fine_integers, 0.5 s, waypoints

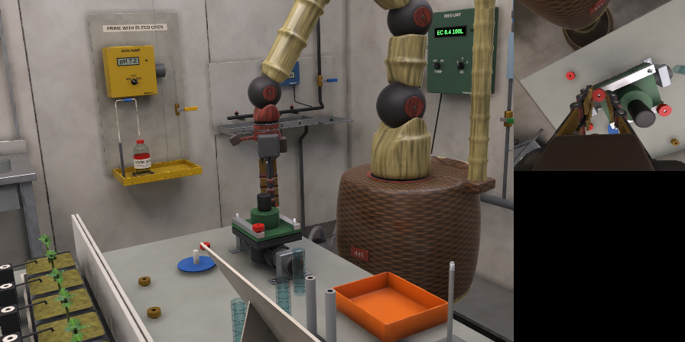R 389 -132 135, -1 0 -100, 56 83 -1, 26. Camera 1183 867 513, -59 -78 -23, -79 61 -5
38858,-13151,13524,-9125,-29970,78,2571

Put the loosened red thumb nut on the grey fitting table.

38926,-12969,13570,-9222,-29952,-18,3434
